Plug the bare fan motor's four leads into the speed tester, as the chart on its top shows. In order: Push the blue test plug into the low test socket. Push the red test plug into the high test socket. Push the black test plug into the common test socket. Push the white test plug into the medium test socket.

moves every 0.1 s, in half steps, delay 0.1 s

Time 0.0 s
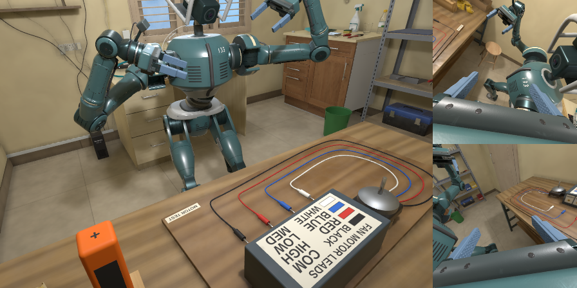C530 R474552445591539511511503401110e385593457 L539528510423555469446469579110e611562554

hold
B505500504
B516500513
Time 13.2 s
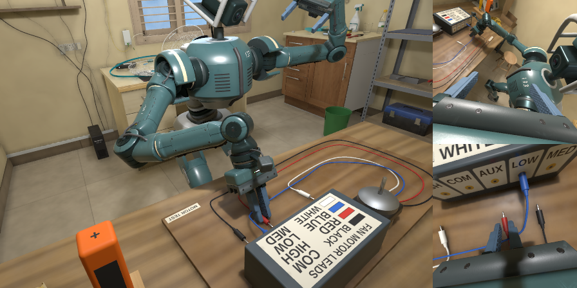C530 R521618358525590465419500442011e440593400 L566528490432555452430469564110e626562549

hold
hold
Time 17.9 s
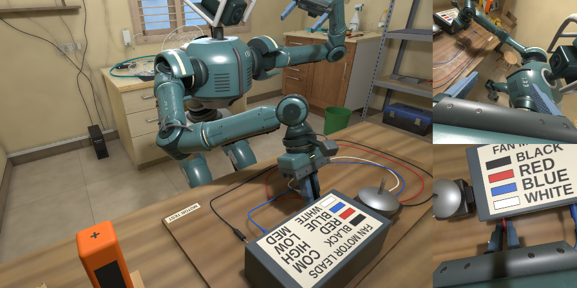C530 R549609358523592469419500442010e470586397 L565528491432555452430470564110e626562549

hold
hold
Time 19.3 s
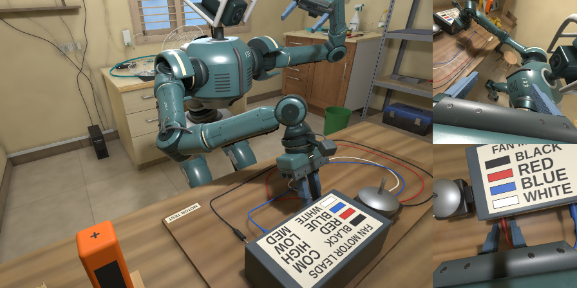C530 R549609359523592468419500442026e469587397 L566528490432555452430469564110e626562549

R479460512
R449464502
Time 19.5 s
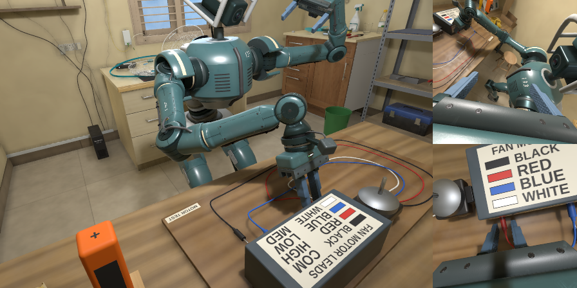C530 R547606360523592468419500442026e468586397 L566528490432555452430469564110e626562549

R420478491498500500500
R405494484
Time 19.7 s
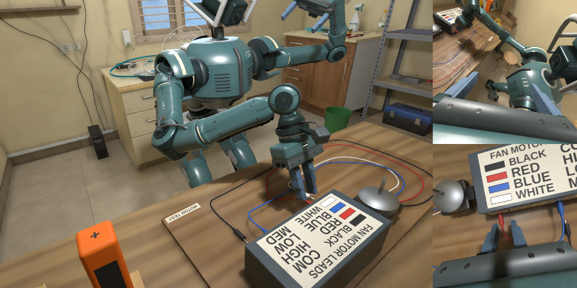C530 R540602359523591467419500442026e460586396 L566528490432555452430469564110e626562549

R404502479
R405504477500500498500
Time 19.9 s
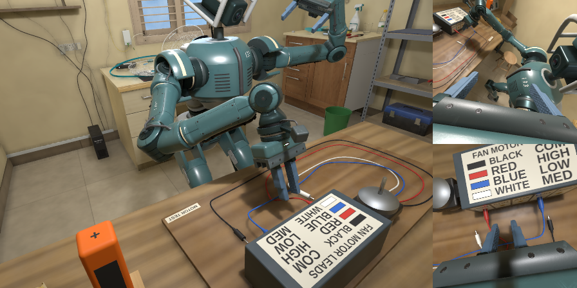C530 R530602358524591466419500442026e450587396 L566528490432555452430469564110e626562549

R406504480
R414508481498500500500
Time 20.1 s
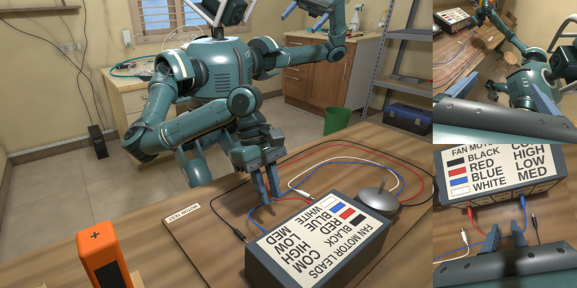C530 R519602355525591466419500442026e440587397 L566528490432555452430469564110e626562549

R426512484
R447510490
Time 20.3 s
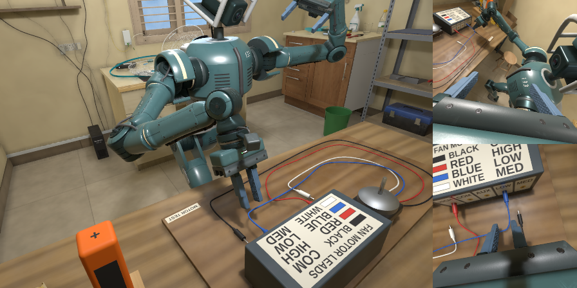C530 R510603354525591466419500442026e432586399 L566528490432555452430469564110e626562549

R467506494500500500500
R483504495
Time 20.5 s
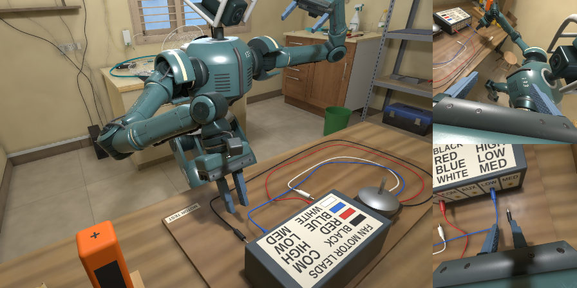C530 R505604353525591466419500442026e429586401 L566528490432555452430469564110e626562549

R493504497
R496502499
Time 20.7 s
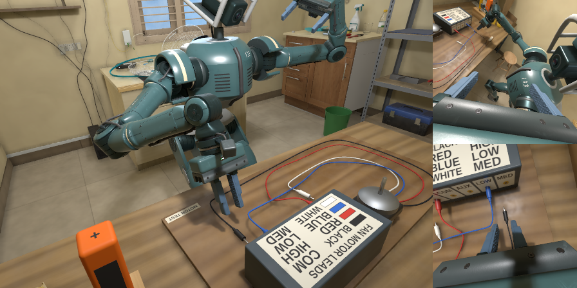C530 R503605352525590465419500442026e428586401 L566528490432555452430469564110e626562549

R498500500
hold
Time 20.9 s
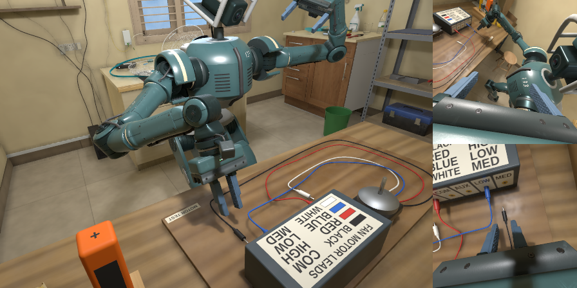C530 R503605352525591466419500442026e428586401 L566528490432555452430469564110e626562549

hold
R508526491500500500495
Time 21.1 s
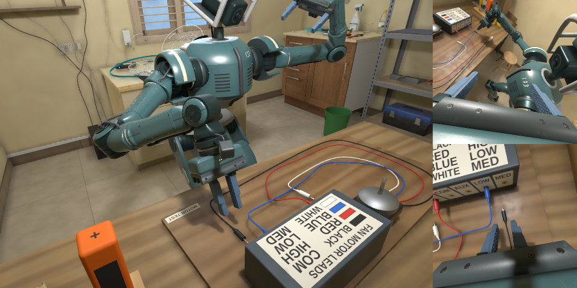C530 R503605352525591466419500442026e428586401 L566528490432555452430469564110e626562549

R514550482
R516554481498500500500
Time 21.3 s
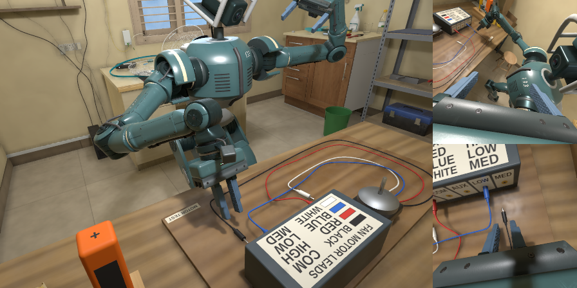C530 R505610350525591466419500442021e429588401 L566528490432555452430469564110e626562549

R513546484
R508530489
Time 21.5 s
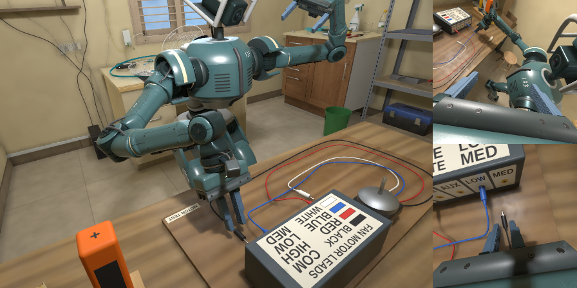C530 R506615348525590465419500442021e430590401 L566528490432555452430469564110e626562549

R503516493
R502506498
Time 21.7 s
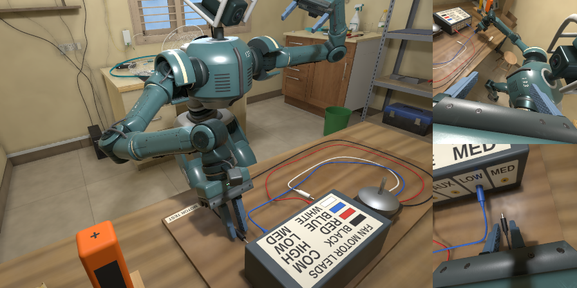C530 R507617347525590465419500442021e430590402 L566528490432555452430469564110e626562549

hold
hold
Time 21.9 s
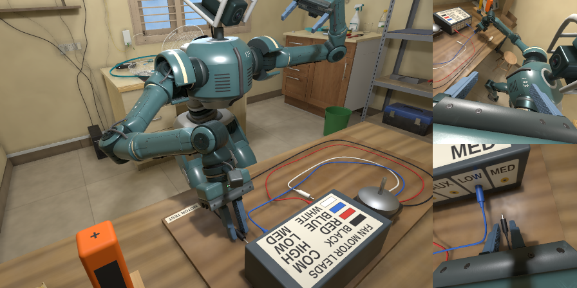C530 R507617347525590465419500442021e430590402 L566528490432555452430469564110e626562549

R500500500500500500479
hold
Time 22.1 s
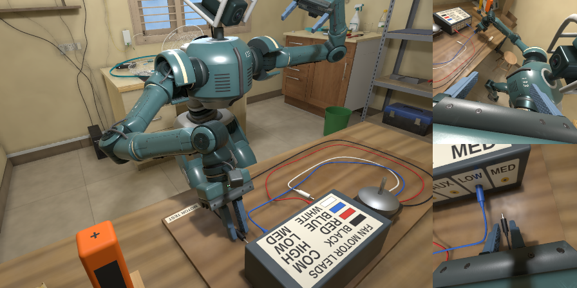C530 R507617347525590465419500442015e430590402 L566528490432555452430469564110e626562549

hold
hold
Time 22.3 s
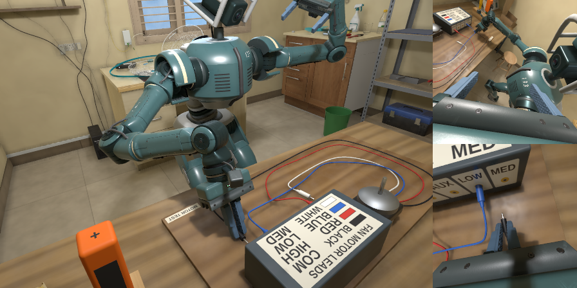C530 R507617347525590465419500442010e430590402 L566528490432555452430469564110e626562549

hold
hold
R500474500
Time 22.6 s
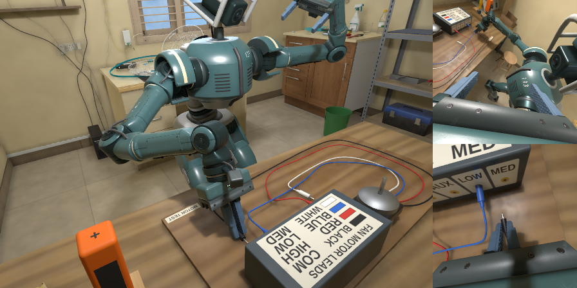C530 R507617347525590465419500442010e430590402 L566528490432555452430469564110e626562549

R502446500
R513426505
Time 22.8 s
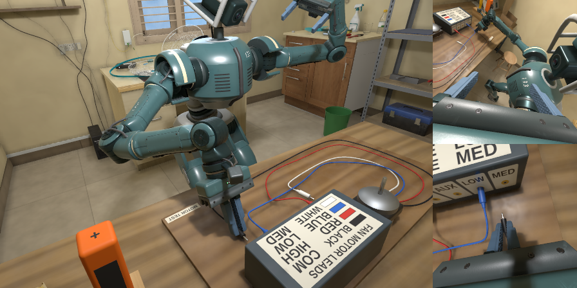C530 R507612347525590465419500442010e431589401 L566528490432555452430469564110e626562549

R528424512
R554450525
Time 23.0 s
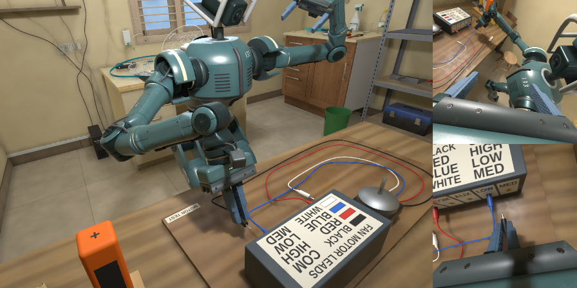C530 R510603349525590465419500442010e435586398 L566528490432555452430469564110e626562549

R576482537
R588496541
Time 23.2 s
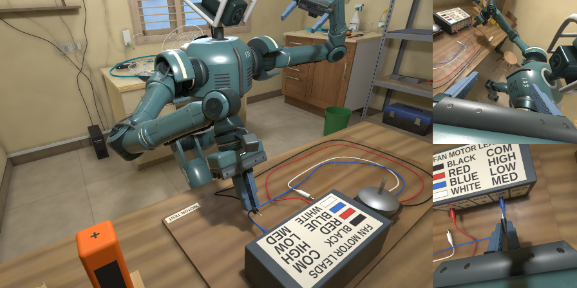C530 R518601353525590465419500442010e442586397 L566528490432556452430469564110e626562549

R586502539
R572522526500500498500
